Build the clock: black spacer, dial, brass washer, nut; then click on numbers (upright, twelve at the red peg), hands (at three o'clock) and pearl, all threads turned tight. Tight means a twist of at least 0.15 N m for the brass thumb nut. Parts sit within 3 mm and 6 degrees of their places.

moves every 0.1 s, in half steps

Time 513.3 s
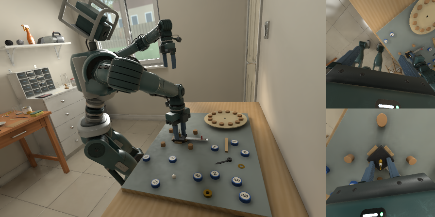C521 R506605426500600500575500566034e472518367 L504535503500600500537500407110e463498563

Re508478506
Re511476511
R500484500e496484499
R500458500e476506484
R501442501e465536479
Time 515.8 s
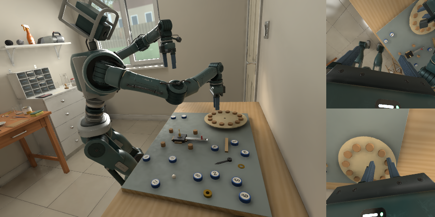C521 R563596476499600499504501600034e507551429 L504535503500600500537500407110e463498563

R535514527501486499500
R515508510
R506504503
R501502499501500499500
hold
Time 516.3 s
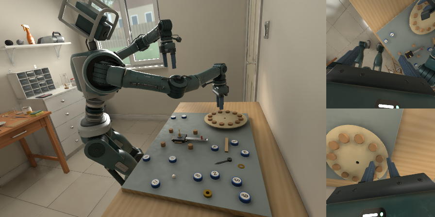C521 R568598480500600499497501600034e508548436 L504535503500600500536500407110e463498563

hold
hold
R500516497
R499530496503502500500
R499532496
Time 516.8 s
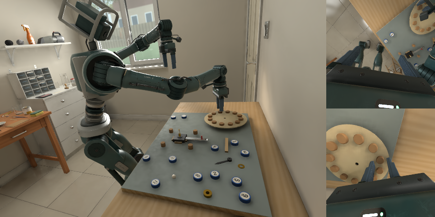C521 R568601479500600500498500600034e507550435 L504535503500600500537500407110e463498564

R500524497500502500500
R500514500
R500506503
hold
R500502500
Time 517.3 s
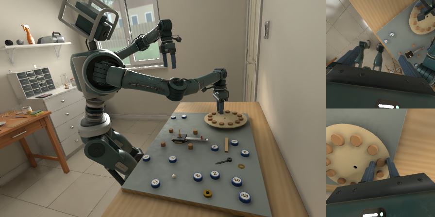C521 R568605479500600500499500600034e507551435 L504535503500600500537500407110e463498564

R500502500500500500466
hold
hold
hold
hold
hold
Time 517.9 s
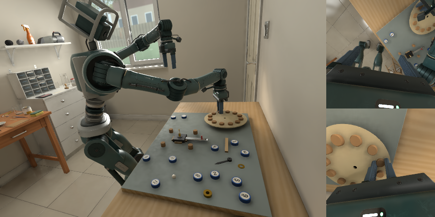C521 R568605479500600500499500600023e507551435 L504535503500600500537500407110e463498564

R490480493500504500500
R475458483500512500500
R458442469500524500500
R442442456500532500500
R435456449501534501500
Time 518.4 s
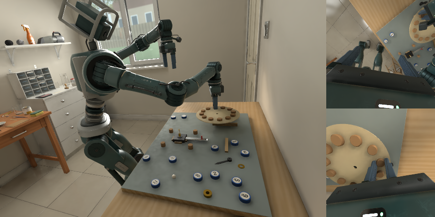C521 R558593472501600500518499598023e506552422 L504535503500600500537500407110e463498564

R433474446501536501500e479496411
R431490444499538501500e475488409
R431498442499538501500
R431502442500536503500
R430500440500536503500
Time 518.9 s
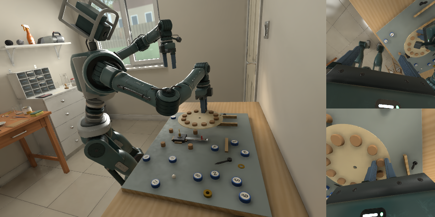C521 R539591456501600500550499587023e497552399 L504535503500600500536500407110e463499563

R428500439500536503500
R430500437500536500500
R434500442500534500500
R441502449500530503500
R461504466500520503500
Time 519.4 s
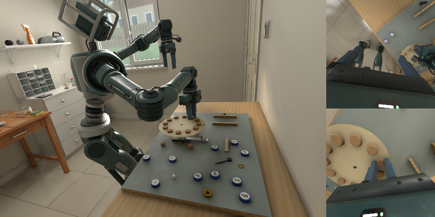C521 R522591441500600500573500568023e484546379 L504535503500600500537500407110e463499563

R480504480499510501500
R492504491
hold
hold
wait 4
R500504500500502500500
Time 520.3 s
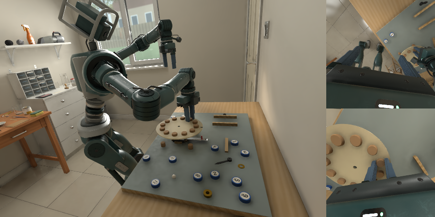C521 R520592440500600500575500566023e481544376 L504535503500600500537500407110e463498563

R500510500
R499516499
R499520499
R499524499
R500522500
